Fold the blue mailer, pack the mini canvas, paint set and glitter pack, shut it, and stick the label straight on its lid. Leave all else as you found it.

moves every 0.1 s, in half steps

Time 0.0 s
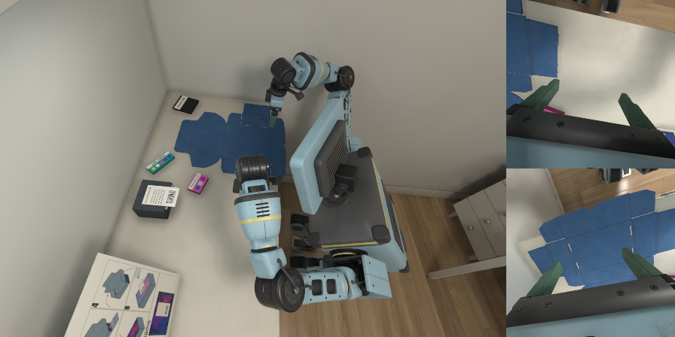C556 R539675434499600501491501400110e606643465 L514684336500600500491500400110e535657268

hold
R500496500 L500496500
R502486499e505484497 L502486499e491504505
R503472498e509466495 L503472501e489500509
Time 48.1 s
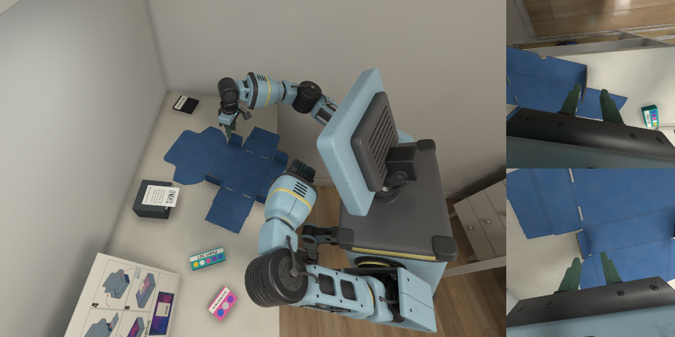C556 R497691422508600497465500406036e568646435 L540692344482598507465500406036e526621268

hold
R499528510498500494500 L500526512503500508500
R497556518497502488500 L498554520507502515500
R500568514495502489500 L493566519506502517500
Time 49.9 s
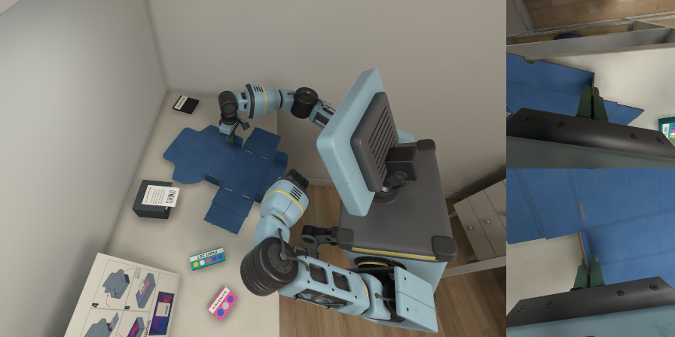C556 R498708424510599496464500407002e569654439 L536707348474596510463500407002e524628274

R509484499517500539500 L490484504485498462500
R511484498517498541500 L488486503483498459500
R512484500516498544500 L486486504482500457500
R515486498516498544500 L484488505482500457500
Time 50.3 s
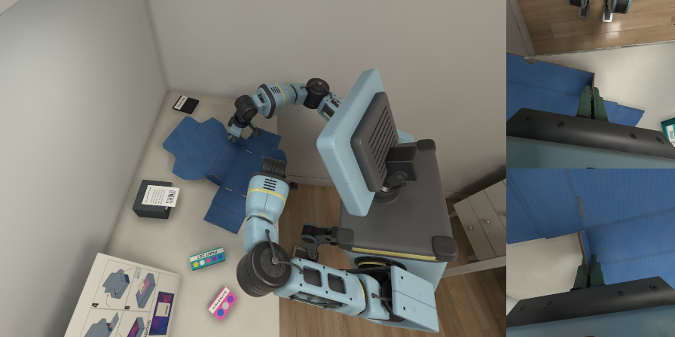C556 R500704423482598507464500407003e582651450 L534704349503600499463500407002e521635275

R517490496519500545500 L483490506482498457500
R516494495518500543500 L481492507483498459500
R516498495515498538500e539506525 L484496508486498464500
R511502498509498522500e526502514 L489500505491498478500e503520524
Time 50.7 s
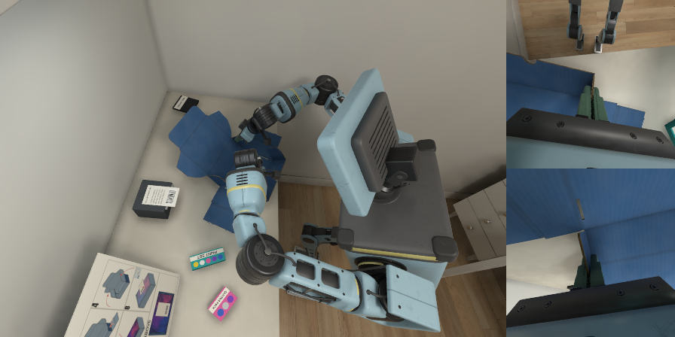C556 R503701421449584520463500407003e592652457 L530702350536592486463500407002e521643282

Le502502511
hold
R502510499
R504510500500498500505 L497504502500498500505
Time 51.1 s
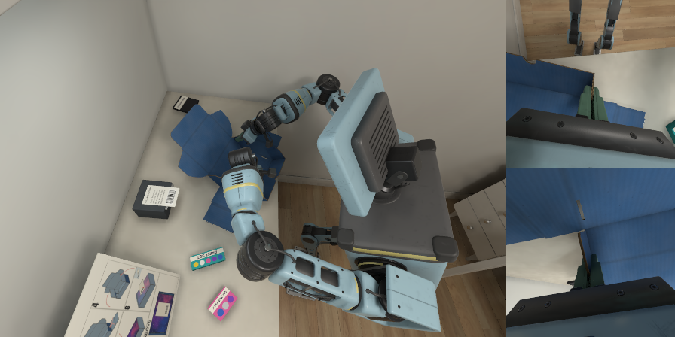C556 R504700421447582521463500407002e593651458 L530701350539591485463500407002e521643283

R512508497 L485504507
R523508492502500499500 L471504511
R528510485502498499500 L463508516
R531514478500496500505 L459514521502498503505
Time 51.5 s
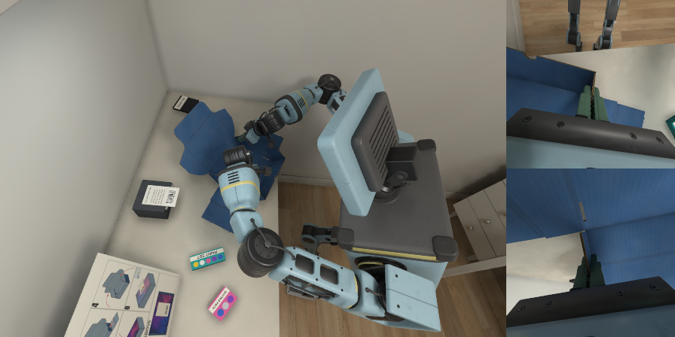C556 R507700421445580523462500407003e595652459 L526701351541589483463500407003e521645286

R533518477499496503500 L459522521
R531522478499496503500 L462526522
R530526481501496502500 L467528519503496505500
R527530483500496500500 L473530517
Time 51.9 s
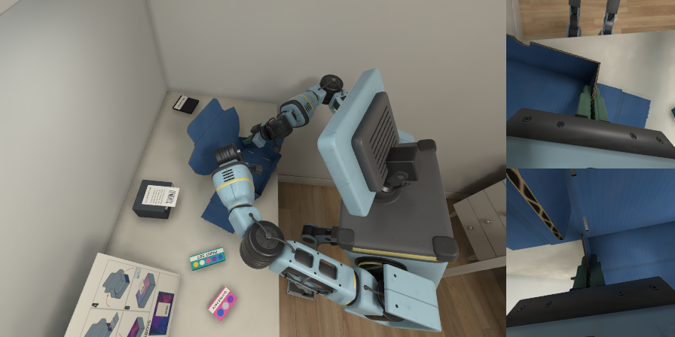C556 R513701419440576525462500407004e598654461 L518705354541589483463499407004e523648292

R523530483500496500500 L478530514
R522532486499496498500 L482528513
R518532487499496498500 L486528511
R514530489499496498500 L490524511
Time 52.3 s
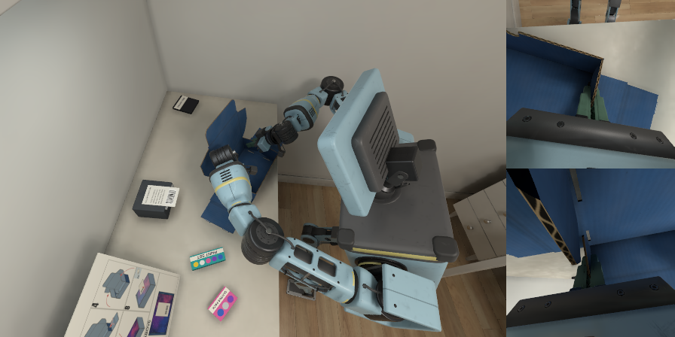C556 R517704417437573526462500407003e600656462 L515709356541590483463499407003e523651295

R510526489 L494522509
R506524491 L497518507
L499514506
hold
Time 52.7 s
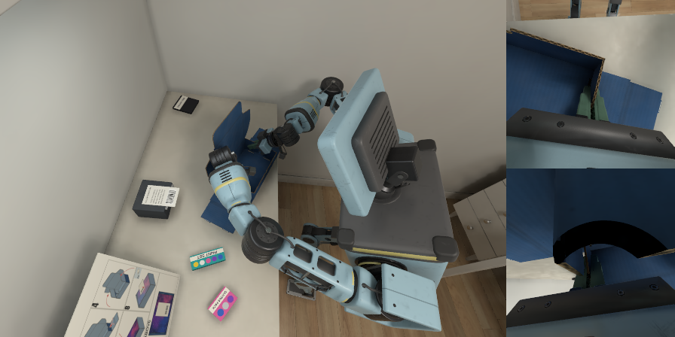C556 R518706417437573525463500407003e601657462 L514710356540590484463500407003e524652295

hold
R500514496
R500514496500498496508 L502510506501498502508
R504516495499506498500
R507516496499512498500 L502508503
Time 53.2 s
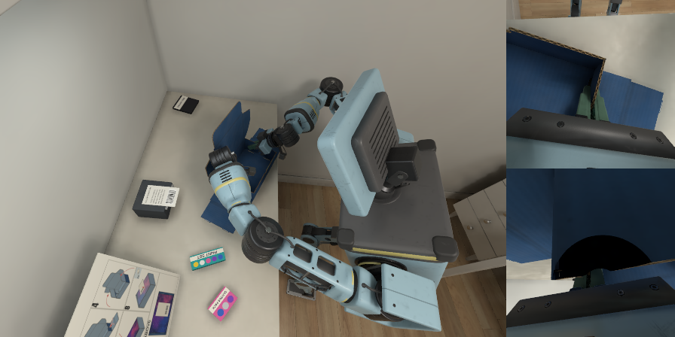C556 R518707416437573527461500408003e600657462 L514711356540590484464499407004e524653296

R510516494
R510516494500504496500e491498496 L501504502503500501521
R508514495 L498492501501508502500e502490503
L493474497501514502500
